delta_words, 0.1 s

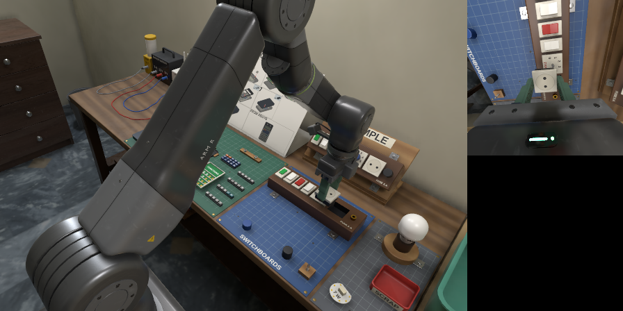R 271 577 586, -1 100 0, 73 1 68, 47. Base. Camera 679, 3 63 78, 100 -4 0

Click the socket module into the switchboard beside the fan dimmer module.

R right 34 down 5 near 9 ccw 1 close 11 B500500500
